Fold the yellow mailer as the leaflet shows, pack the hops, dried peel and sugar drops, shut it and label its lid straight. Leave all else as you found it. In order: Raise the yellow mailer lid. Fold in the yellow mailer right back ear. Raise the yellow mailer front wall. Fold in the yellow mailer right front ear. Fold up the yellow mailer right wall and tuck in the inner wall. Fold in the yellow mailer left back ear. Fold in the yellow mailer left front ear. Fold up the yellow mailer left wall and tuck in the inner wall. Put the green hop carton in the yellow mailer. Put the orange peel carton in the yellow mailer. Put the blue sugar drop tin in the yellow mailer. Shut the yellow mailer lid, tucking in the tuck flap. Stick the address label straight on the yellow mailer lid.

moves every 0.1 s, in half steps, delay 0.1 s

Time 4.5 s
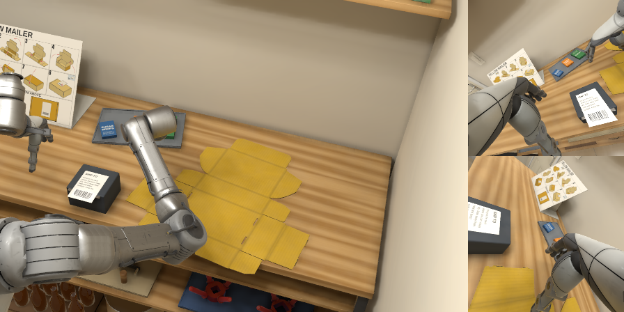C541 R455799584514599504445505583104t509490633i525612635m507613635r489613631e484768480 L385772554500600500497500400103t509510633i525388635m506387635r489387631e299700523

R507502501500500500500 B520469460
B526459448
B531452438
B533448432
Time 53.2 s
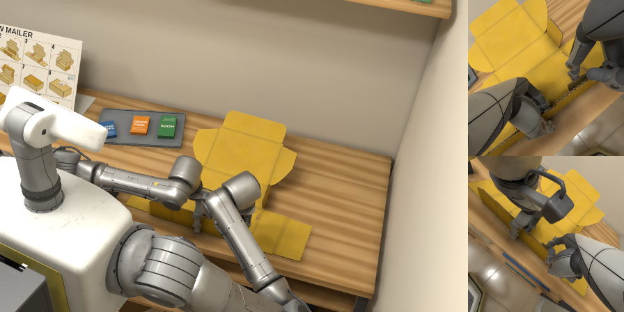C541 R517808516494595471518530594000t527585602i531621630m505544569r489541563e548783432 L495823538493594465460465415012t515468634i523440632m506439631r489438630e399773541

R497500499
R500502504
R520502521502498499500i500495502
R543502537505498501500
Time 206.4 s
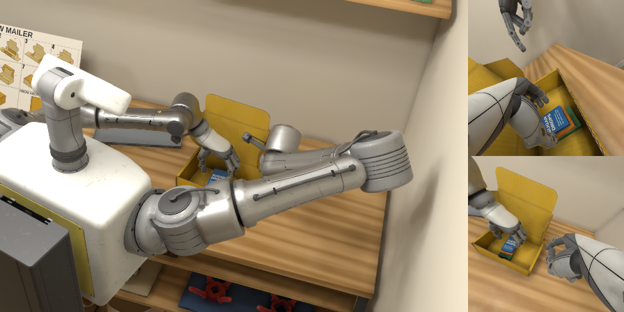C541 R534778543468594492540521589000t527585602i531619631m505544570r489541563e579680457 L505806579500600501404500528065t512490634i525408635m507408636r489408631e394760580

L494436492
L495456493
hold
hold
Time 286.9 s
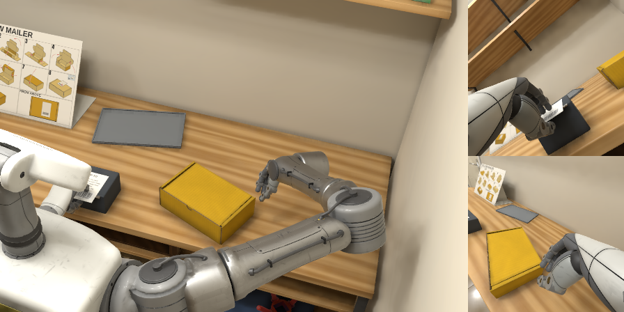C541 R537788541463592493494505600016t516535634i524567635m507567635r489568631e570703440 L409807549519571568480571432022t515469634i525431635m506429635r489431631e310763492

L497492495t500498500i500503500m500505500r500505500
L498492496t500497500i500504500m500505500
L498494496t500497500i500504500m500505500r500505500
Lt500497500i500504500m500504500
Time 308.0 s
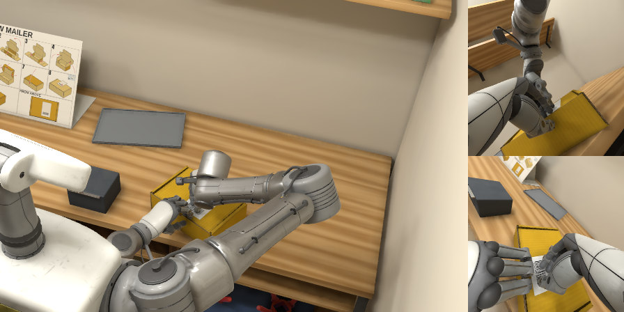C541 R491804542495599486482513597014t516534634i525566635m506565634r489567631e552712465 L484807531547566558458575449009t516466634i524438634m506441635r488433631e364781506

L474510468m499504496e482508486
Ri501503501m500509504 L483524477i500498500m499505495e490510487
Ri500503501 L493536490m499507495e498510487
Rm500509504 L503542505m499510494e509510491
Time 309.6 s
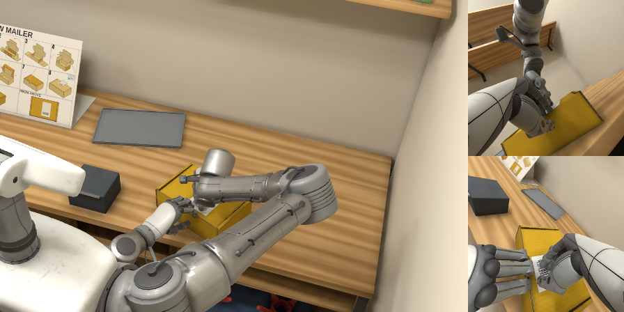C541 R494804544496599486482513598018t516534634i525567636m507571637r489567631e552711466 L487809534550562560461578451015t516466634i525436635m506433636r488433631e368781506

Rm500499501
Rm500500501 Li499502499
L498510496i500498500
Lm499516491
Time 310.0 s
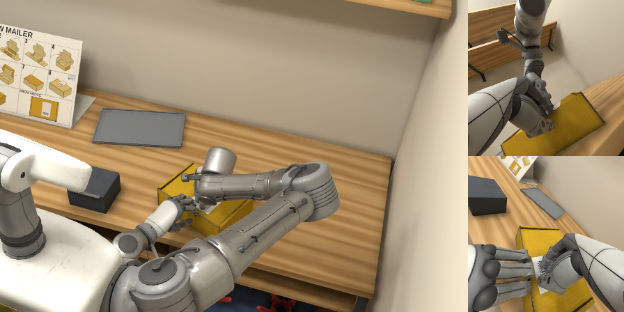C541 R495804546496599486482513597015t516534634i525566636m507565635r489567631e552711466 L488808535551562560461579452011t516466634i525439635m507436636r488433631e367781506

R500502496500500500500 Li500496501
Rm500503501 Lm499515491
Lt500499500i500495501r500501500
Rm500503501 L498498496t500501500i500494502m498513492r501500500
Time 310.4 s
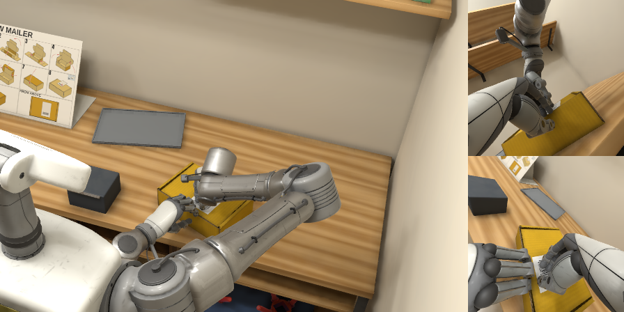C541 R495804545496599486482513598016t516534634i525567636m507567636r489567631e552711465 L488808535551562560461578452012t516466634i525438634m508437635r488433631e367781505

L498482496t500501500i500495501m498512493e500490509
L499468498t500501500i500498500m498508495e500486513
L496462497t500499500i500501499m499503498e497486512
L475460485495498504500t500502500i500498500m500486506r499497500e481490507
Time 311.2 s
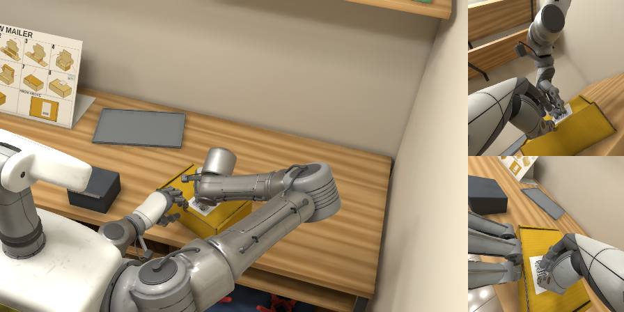C541 R495804545496599486482513598016t516534634i525567636m507568636r489567631e552710465 L478797530545569556458572445017t516467634i525432635m506434634r488431631e359778508

R484494472498492501500m500498499 L411482518485490511500t500501500i500499500m500499500r500499500e428468507
R488504475 L412482520485490511500t499504500i500495500m500496500r500496500e428460507
R494510487 L412480520485492511500t500501500i500499500m500499500r500499500e427454506
R497514495 L412480520486492513500t499504500i500496500m500496500r500496500e427452504
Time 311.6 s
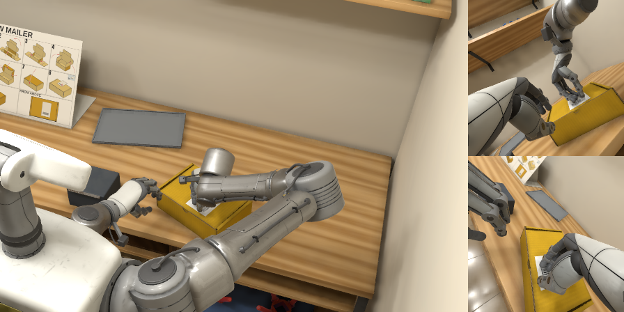C541 R493802541496599485479514597017t516534634i525567636m507568636r489567631e554709464 L459794533537578551457563435024t515470634i525429635m506429635r489428631e343771509

R499514498 L414482519488492512500t499506500i500494500m500494500r500494500e430448502
R499510498 L442488512491494509500t499507500i500492500m500492500r500492500
R501504497 L476494505
R503486496 L497498499
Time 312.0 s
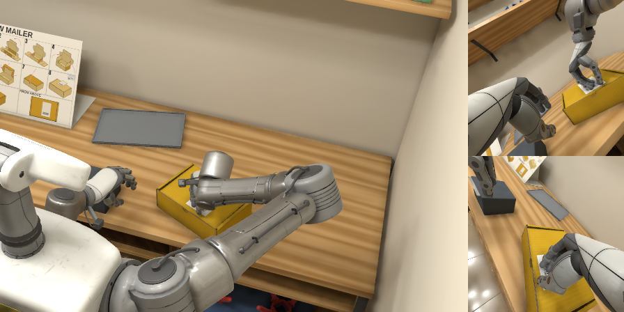C541 R492805541496599485478513597015t516534634i525566636m506566635r489567631e553711464 L442790537528585545456553428037t514476634i525423636m506423635r489422631e329761509

R505464496t500499500i500502500m500503501r500501500
R517442490501502502500t500497500i500503500m500503500r500503500 Lt500501500
R534432479502506504500t500499500i500501500m500501500r500501500
R554438470502508504500t499496500i500504500m500503500r500504500e535452452
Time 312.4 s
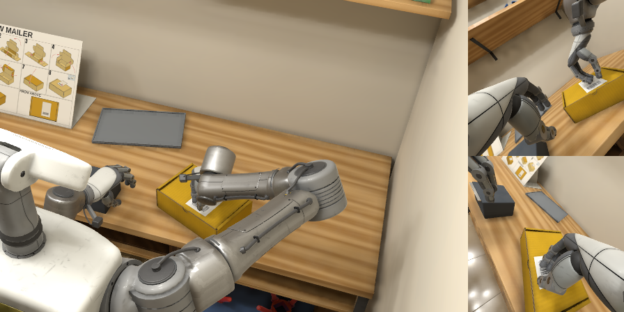C541 R494798540495599485479513597018t516534634i525568636m507568636r488568631e555706462 L442790537527585545456553428042t514478634i525420636m506420635r489419631e329761509

R566452466502508504500t500499500i500501500m500501500r500501500e538456444
R572462466502508504500t499496500i500504500m500504500r500504500e538466440
R576466464503508505500t500499500i500501500m500501500r500501500e536472436
R576468464503508505500t499496500i500504500m500504500r500504500
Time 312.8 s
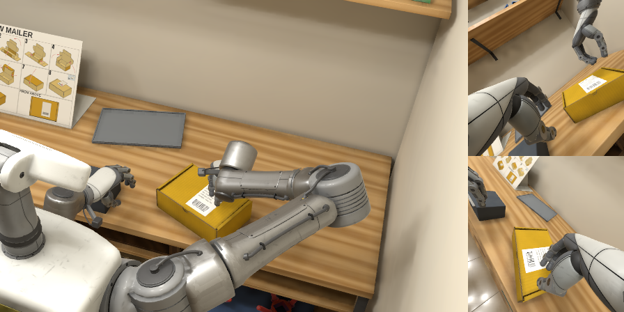C541 R507787534492599488485511598023t515531634i525570636m507571636r488571631e564697450 L442790537528585545456553428042t514479634i525420636m506420635r489419631e329761509

R575466462502506504500t500499500i500501500m500501500r500501500
R575466462502508504500t499496500i500504500m500504500r500504500
R571468464502508504500t499494500i500506500m500506500r500506500
R548478475502506504500t499493500i500507500m500507500r500507500
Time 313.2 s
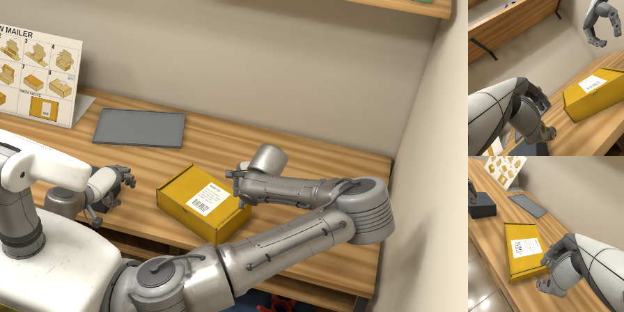C541 R523780527488599491490508599029t515528634i525574636m507574636r488574631e571692435 L442790537528585545456553428042t514479634i525420636m506420635r489419631e329761509

R519490489
Rm500502500r500502500
R498500501
Lt500501500i500499500m500499500r500499500
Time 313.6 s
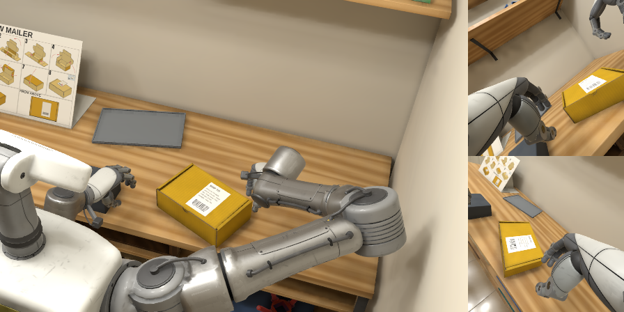C541 R529778524486599492492507599043t514521634i525580636m507581636r488581632e573690428 L442790537527585545456553428042t514479634i525420636m506420635r489419631e329761509

R500490496t499496500i500503500m500503500r500503500 L495490498t499505500i500496500m500496500r500496500
R502482495t499493500i500507500m500507500r500507500 L489478501t499508500i500492500m500492500r500492500
R502476495t498490500i500510500m500510500r500510500 L487472502t498510500i500490500m500490500r500490500
R502474495t498489500i500511500m500511500r500511500e494476501 L486472502t498511500i500489500m500489500r500489500
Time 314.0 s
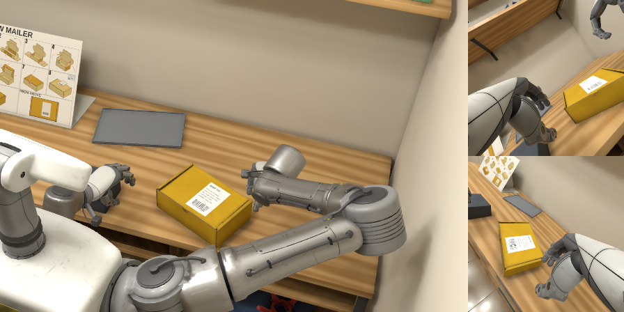C541 R530776524486599492492507599049t513518634i525583636m507583636r488584632e573689428 L441788537527585545455553428050t513483634i525416636m507416635r488415631e328760509

R502474495t498489500i500511500m500511500r500511500e495478498 L486472502t498511500i500489500m500489500r500489500
R502474495t498489500i500511500m500511500r500511500 L486472502t498511500i500489500m500489500r500489500
R504476494t498489500i500511500m500511500r500511500 L485472501t498511500i500489500m500489500r500489500
R504476494t498490500i500510500m500510500r500510500 L487474500t499509500i500491500m500491500r500491500e489476505
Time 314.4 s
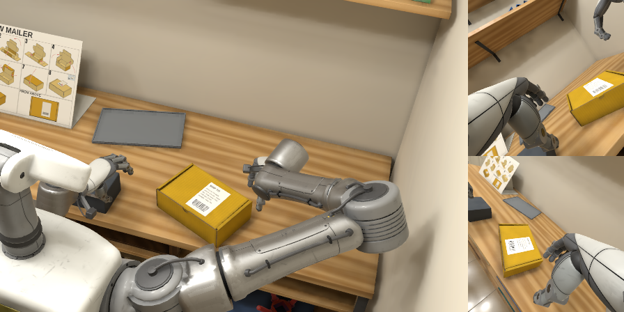C541 R531771523486599492492507599076t511505634i525597636m507597636r488598632e572685426 L438783538528585545455553428077t511496634i525402636m507402635r488401632e325756510

R502482495 L491480500m500494500e494482505
Le499492503
hold
hold
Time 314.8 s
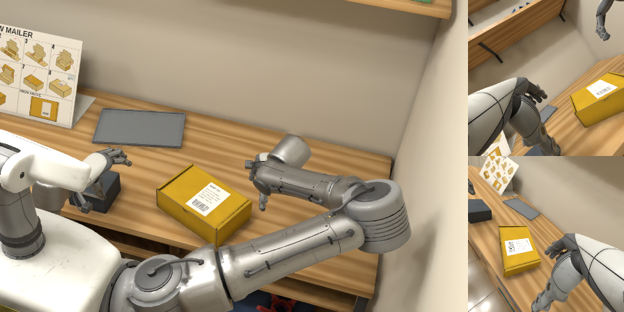C541 R531768522486599492492507599096t509495634i525607636m507607636r488608632e572683424 L436779538527585545455553428095t510505634i525393636m507393635r488393632e324752511

hold
hold
hold
hold
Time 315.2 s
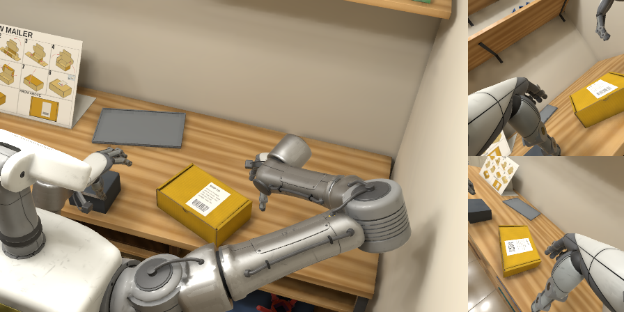C541 R531768522486599492492507599096t509495634i525607636m507607636r488608632e572682425 L436779539527585545456553428096t510505634i525393636m507393635r488392632e324752511

hold
hold
hold
hold
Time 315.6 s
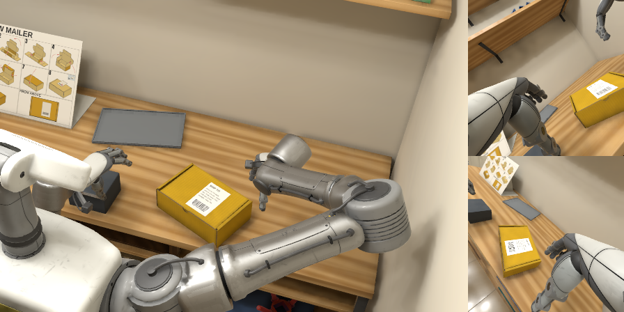C541 R531768522486599492492507599096t509495634i525607636m507607636r488608632e572682425 L436779539527585545456553428096t510505634i525393636m507393635r488392632e324752511

done
